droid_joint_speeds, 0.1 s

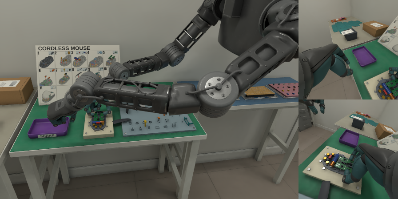R joints 30 12 -40 74 17 -54 44, 626 -47 20, -2 30 -95, 100 -4 -3, 23, tips 16 20 107, 17 72 108, 6 44 66, -10 41 59. L joints 56 21 -52 56 60 -48 26, 730 119 128, -6 -42 -90, -100 6 4, 10, tips 15 -29 125, 15 -64 125, 6 -43 75, -10 -40 66. Torso joints 424. Base. Camera 581 784 587, -19 -84 -50, -98 19 5

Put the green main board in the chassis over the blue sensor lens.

[0.00, 0.00, 0.00, 0.00, 0.00, 0.00, 0.00, 0.80, 0.000, 0.000, 0.000, 0.000, 0.000, 0.000, 0.000, 0.000, 0.000, 0.000, 0.000, 0.000, 0.00, 0.00, 0.00, 0.00, 0.00, 0.00, 0.00, 0.90, 0.000, 0.000, 0.000, 0.000, 0.000, 0.000, 0.000, 0.000, 0.000, 0.000, 0.000, 0.000, 0.000, 0.000, 0.000, 0.00]
